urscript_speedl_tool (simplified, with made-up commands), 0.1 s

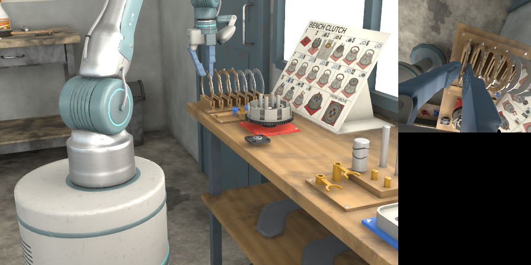R 19 331 1605, 1 100 -1, 95 0 31, 9. Base. Camera 437, -1 31 95, 100 3 0

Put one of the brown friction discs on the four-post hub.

speedl(in_tool([-0.001, -0.003, 0.004, 0.00, 0.00, 0.00]), a=5)
rq_move(228)
set_base([0.000, 0.000, 0.00])
